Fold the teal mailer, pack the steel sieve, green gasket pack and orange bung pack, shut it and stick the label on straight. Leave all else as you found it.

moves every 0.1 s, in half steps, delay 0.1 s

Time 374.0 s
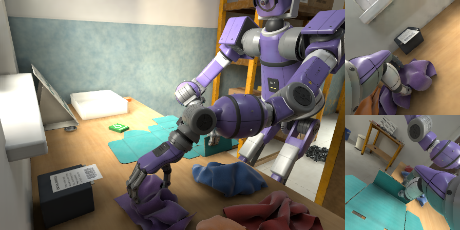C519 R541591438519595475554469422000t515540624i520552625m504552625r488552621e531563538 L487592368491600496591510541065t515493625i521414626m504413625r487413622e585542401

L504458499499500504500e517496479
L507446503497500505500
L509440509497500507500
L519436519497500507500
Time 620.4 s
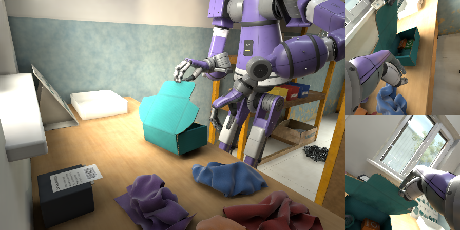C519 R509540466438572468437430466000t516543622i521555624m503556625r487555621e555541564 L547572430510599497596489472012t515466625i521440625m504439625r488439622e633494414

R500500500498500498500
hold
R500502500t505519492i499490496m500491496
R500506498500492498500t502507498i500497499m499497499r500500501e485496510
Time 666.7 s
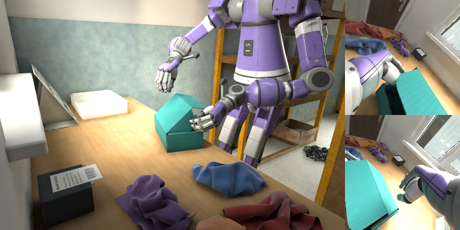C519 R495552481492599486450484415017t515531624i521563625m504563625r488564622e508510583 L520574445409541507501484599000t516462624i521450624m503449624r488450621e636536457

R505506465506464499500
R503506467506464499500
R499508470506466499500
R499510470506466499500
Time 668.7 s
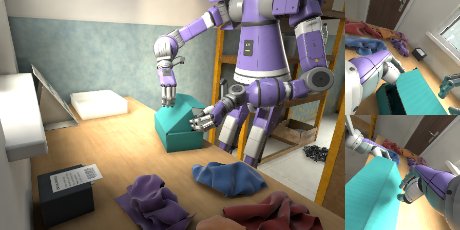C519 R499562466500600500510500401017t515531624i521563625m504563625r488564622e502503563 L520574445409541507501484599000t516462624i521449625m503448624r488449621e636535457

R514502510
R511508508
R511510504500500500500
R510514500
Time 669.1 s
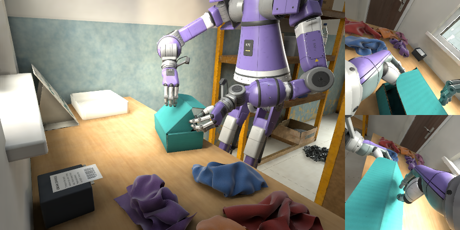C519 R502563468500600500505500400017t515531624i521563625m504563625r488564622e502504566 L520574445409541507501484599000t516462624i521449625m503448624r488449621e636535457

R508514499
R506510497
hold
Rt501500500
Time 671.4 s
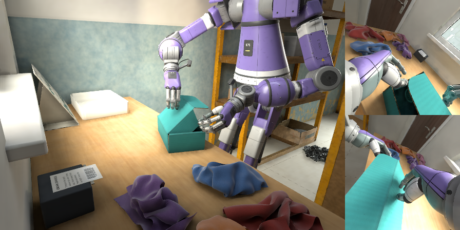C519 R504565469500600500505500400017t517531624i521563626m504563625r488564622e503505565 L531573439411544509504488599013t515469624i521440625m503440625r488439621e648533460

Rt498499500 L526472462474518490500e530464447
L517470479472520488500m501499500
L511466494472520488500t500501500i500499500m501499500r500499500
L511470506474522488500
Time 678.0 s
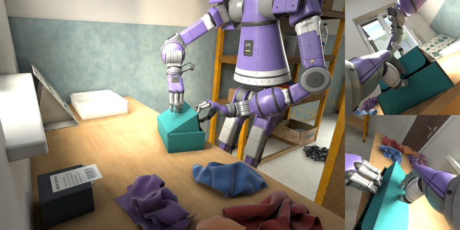C519 R507569469500600500505500400018t514530624i521563625m504563625r488564622e504508566 L527582476421559481557581513020t515471624i521436625m504435625r488435621e634535456

R506510501t503499500 L500514498498500502500
R504508501
L498502498
hold
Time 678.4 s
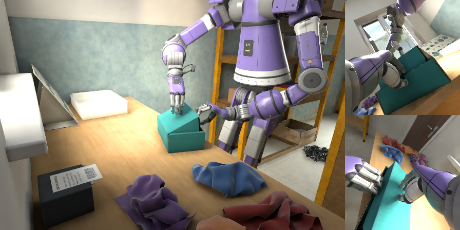C519 R508571469500600500505500400018t514530624i521563625m504563625r488564622e505508566 L528585476420557480556582513020t515471624i521436625m504435625r488435621e633536456

hold
R502504502 L502498500
R502506502 L506498501
R504508501 L510496502
R504510501t504500501 L512492502i501496501
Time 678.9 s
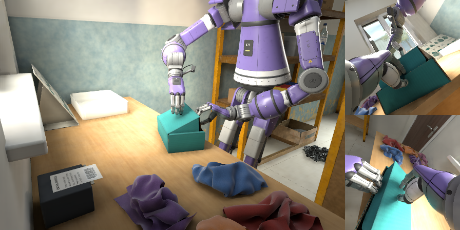C519 R508571469500600500505500400018t514530624i521563625m504563625r488564622e505508566 L529584476420557480556582513020t515471624i521436625m504435625r488435621e634535456

R504510501 L516488502
R504512501 L527486502502500498500i500501500
R504512501 L542478494504504487500i499503499
R504512501t502499500 L552468484504508475500
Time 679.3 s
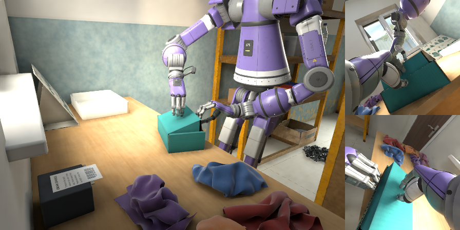C519 R509573470500600500505500400018t516531625i521563625m504563625r488564622e506509566 L535581476423561482559579514021t515471624i521434626m504435625r488435621e641533453

R504512501 L554462469505512469500
R502512502t501499500 L549460460505512469500
R502514502 L543456451506512471500
R504514501 L536456446504512471500
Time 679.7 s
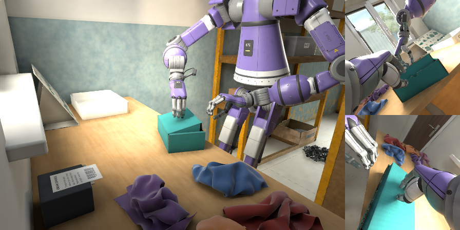C519 R510575470500600500505500400018t517531625i521563625m504563625r488564622e506510566 L546573468438578491577563511020t515471624i521435625m504435625r488435621e653519439

R504516501t500499500 L531456437504512471500
R502516500 L525458436504512471500
L514474457
R500504500t500499500 L505490483501502494500
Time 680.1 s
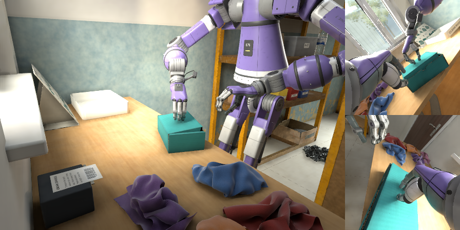C519 R511578470501600501505500400019t516530625i521563625m504563625r488564622e507511566 L552565457452588497588548505020t515471624i521435625m504435625r488435621e655501425

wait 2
Rt500499500
hold
Rt499499500 L500502498
hold
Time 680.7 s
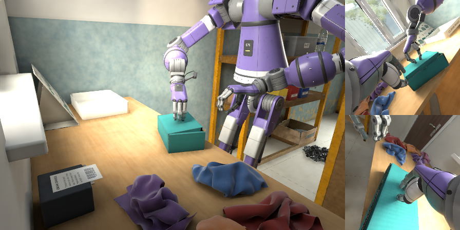C519 R511578470500600500505500400018t516530624i521563625m504563625r488564622e507512566 L552565456453588497588547505020t515471624i521435625m504435625r488435621e655501425

Rt499500500 L500502500
L500502500
hold
hold
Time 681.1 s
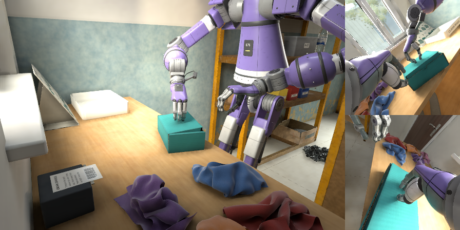C519 R511578470500600500505500400019t515530624i521563625m504563625r488564622e507512566 L552565456453588497588547505020t515471624i521435625m504435625r488435621e655501425

R500508500
R502514502i500499500
R502516502
R502516502
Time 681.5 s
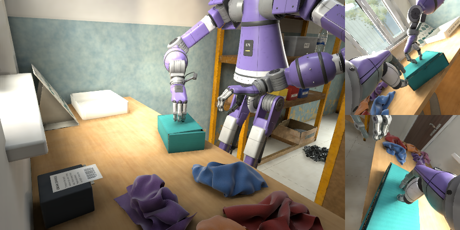C519 R511580470500600500505500400018t515530624i521563625m504563625r488564622e508512566 L552565456453588497588547505020t515471624i521435625m504435625r488435621e655501425

R502514500
R502512502
Ri501500500
hold
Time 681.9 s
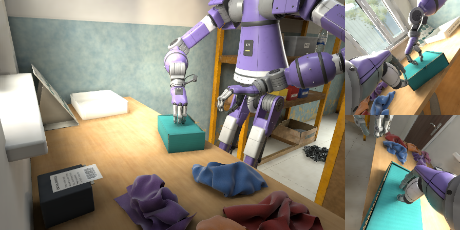C519 R511582470500600500505500400018t515530624i522563625m504563625r488564622e508513565 L552565456453588497588547505020t515471624i521435625m504435625r488435621e655501425

hold
hold
Rm501501501
hold
Ri499501501
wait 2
R500498500
R500490502i500502500
R503478506
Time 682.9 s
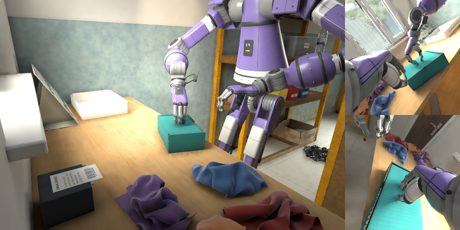C519 R511581470500600500505500400019t515530624i521563626m505564626r488564622e508513566 L552565456453588497588547505020t515471624i521435625m504435625r488435621e655501425

R508468513i500500499m499500500
R528460536
R541460556e495484559
R531472544
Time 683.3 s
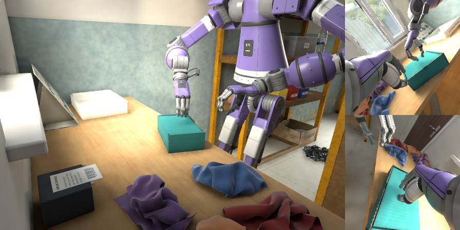C519 R516573477500600500505500400019t515530624i521563625m504564626r488564622e507510574 L552565456453588497588547505020t515471624i521435625m504435625r488435621e655501425

hold
R502500500
hold
hold
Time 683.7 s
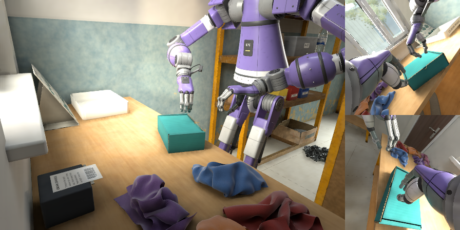C519 R518572479500600500505500400019t515530624i521563625m504564626r488564622e507510576 L552565456453588497588547505020t515471624i521435625m504435625r488435621e655501425

hold
R535502531500506500500 L473508468499498496500
R570504560500510500500 L447518433500496490500e457502480
R575506565500512500500 L440524428500496488500e446504478
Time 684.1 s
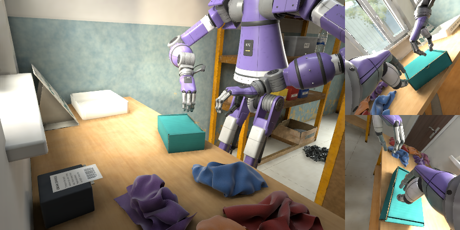C519 R525572486500600500502500400019t515530624i521563625m504564626r488564622e510512582 L547567449456590496590544507020t515471624i521435625m504435625r488435621e651502424

R563506557500512500500 L441528434500494488500e445508482
R547508543500510500500 L447534443502492488500
R533512531500508500500 L448536451502490488500
R517528516500506500500 L445546468502488484500
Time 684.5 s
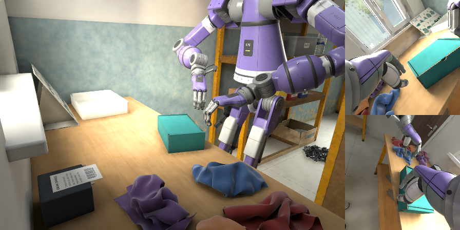C519 R536574496500600500494500400019t515530624i521563625m504564626r488564622e516515592 L536575437465593496593536512020t515471624i521435625m504435625r488435621e639504421

R503546506502506500500 L436556481501488482500
R492562499502506500500 L433558498503488481500
R488568498500504500500 L437552510504486483500
R485548496 L458532517500490490500
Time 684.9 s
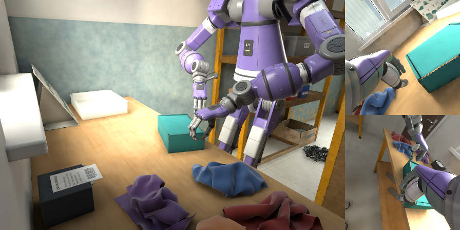C519 R535586496500600501490501401019t515530624i521563625m504564626r488564622e520519591 L522587435478597496595523522020t515471624i521435625m504435625r488435621e620511423

R485518496 L482510517499496496500
R480502499 L492500513
R472500502 L491500509500496500500e488502502
R463500508 L491502507500492500500
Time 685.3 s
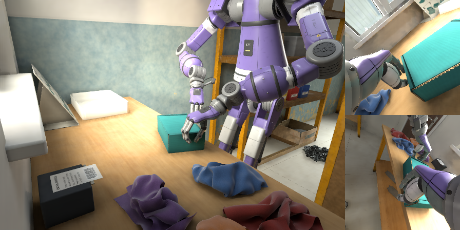C519 R530588496500600500490500401019t515530624i521563625m504564626r488564622e519518591 L519588438480598495595521524020t515471624i521435625m504435625r488435621e616513425

R455500511500498500500 L489500506500488500500
R451500513 L489500506500486500500
R453500513500498500500r499500500 L490500503500488500500
R453500511 L489500506500488500500
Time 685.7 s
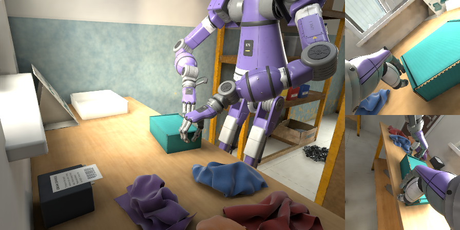C519 R521588498500600500491500400019t515530624i521563625m504564626r488564622e515514592 L517588439480598493592521533020t515471624i521435625m504435625r488435621e614516427

R451500510500498500500 L489500506500488500500
R453500509 L487500508500488500500
R457500509500498500500e477474495 L489500508500488500500
R469502507 L491500505500492500500
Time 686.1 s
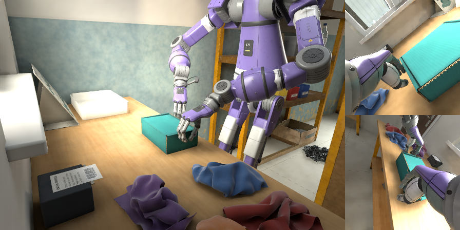C519 R511588500500600500493500400019t515530624i521563625m504564626r487564622e511509592 L515588440481598492589521541020t515471624i521435625m504435625r488435621e612518430

R478500503 L494500503498496500500
R494498503r501500500 L498498500
R503494504 L503494495
R518482509 L511482482
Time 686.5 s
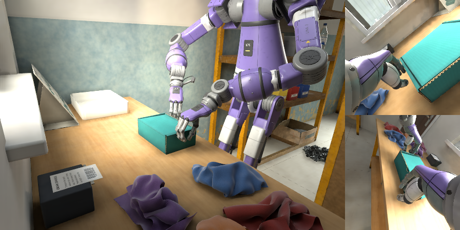C519 R508588501500600500493500400019t515530624i521563625m504564626r488564622e509507592 L514588440481598490588521543020t515471624i521435625m504435625r488435621e611519430

R527472516 L516472473
R520480513 L513480480
hold
R500500500 L500500500
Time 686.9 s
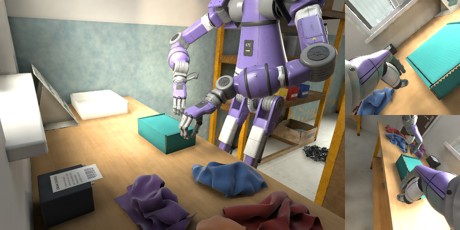C519 R512584503500600500493500400019t515530624i521563625m504564626r488564622e510506596 L517584437481598491588521542020t515471624i521435625m504435625r488435621e614516427

hold
hold
hold
L500498500
hold
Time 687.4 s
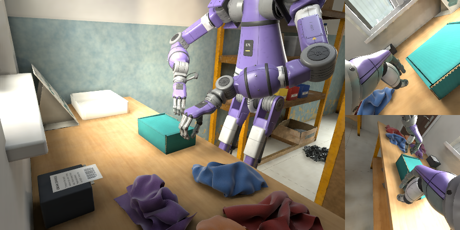C519 R512584503500600500493500400019t515530624i521563625m504564626r488564622e510506596 L517584437481598491588521542020t515471624i521435625m504435625r488435621e614516427

hold
hold
R470486531496514501500
R440474560492528503500
R427468576493534505500
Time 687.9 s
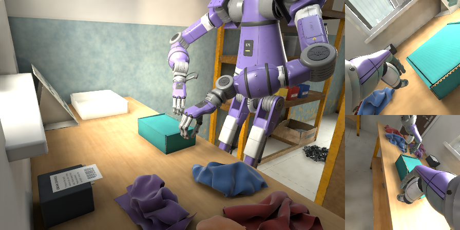C519 R508582507499600499486498401019t515530624i521563625m504564626r488564622e512503603 L517584436481598491588521542020t515471624i521435625m504435625r488435621e614516427

R430468573492534503500
R426468574490536503500
R426470572491536505500
R428470574493536505500
